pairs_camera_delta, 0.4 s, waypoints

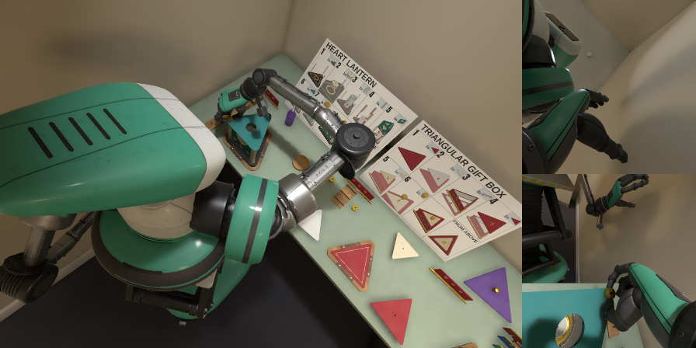R -110 -192 955, -11 36 92, -99 8 -15, 5, tips 13 33 107, 22 62 108, 6 44 71, -10 41 65, -21 40 58. L -484 -137 772, -46 -84 -29, -68 12 73, 96, tips 15 12 123, 21 -106 124, 4 -106 125, -13 -107 122, -28 -104 102. Base. Camera 945, 10 -38 -92

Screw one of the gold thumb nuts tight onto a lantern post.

R: position x=-1 y=+0 z=+0 rotation rx=+0.6 ry=-0.3 rz=+0.3 grip=-1 thumb thumb_x=+7 thumb_y=-3 thumb_z=-1 index index_x=-4 index_y=+1 index_z=-1 middle middle_x=+0 middle_y=+0 middle_z=-1 little little_x=+0 little_y=+0 little_z=-1 | L: position x=+0 y=+0 z=+0 rotation rx=-0.2 ry=+0.4 rz=+0.1 thumb thumb_x=+0 thumb_y=+0 thumb_z=+0 | base forward=+0 left=+0 turn_left=+0.0
